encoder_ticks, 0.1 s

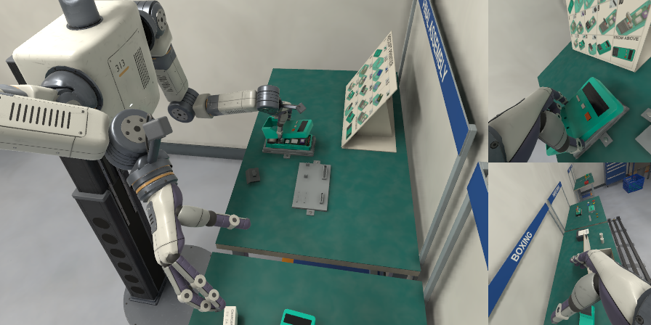R joints 4 130 -10 132 -123 60 4, 490 -461 503, 83 4 -56, -11 -97 -23, 96, tips 15 -12 123, 21 106 124, 4 106 125, -13 107 122, -28 104 102. L joints 1 12 -6 108 -28 -104 77, 433 354 102, -2 4 -100, -18 -98 -4, 50, tips 15 -2 125, 15 -90 126, 6 -45 63, -10 -43 56, -22 -42 51. Torso joints 849. Camera 618 -739 961, -23 70 -68, 97 22 -9
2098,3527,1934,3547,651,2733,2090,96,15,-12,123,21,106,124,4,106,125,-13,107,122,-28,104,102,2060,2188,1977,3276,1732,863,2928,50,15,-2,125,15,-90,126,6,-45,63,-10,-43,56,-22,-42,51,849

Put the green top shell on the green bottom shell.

2099,3526,1933,3548,650,2733,2089,96,15,-12,123,21,106,124,4,106,125,-13,107,122,-28,104,102,2122,2176,1995,3189,1723,793,2915,35,15,-16,125,16,-77,126,6,-45,63,-11,-43,55,-22,-42,51,849
